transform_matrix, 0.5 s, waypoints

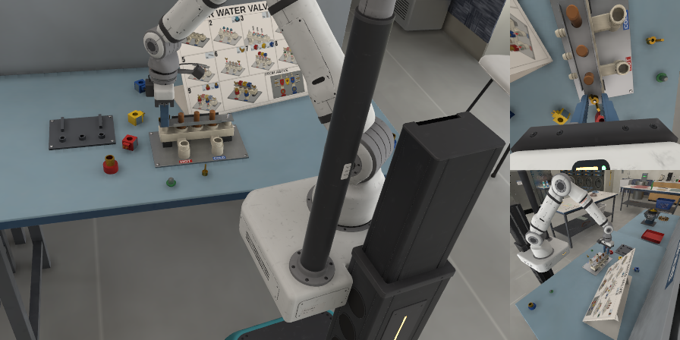R 499 289 82, 0 0 -100, -97 24 0, 24. Base. Camera -607 564 893, 68 -34 -65, -38 -92 9
matrix: -0.236 -0.972 0.002 0.499 -0.972 0.236 0.004 0.289 -0.004 -0.001 -1.000 0.082; gripper: 0.024
base: 0.000 0.000 0.000

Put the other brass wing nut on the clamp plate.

matrix: -0.235 -0.972 0.002 0.500 -0.972 0.235 -0.001 0.289 0.000 -0.002 -1.000 0.090
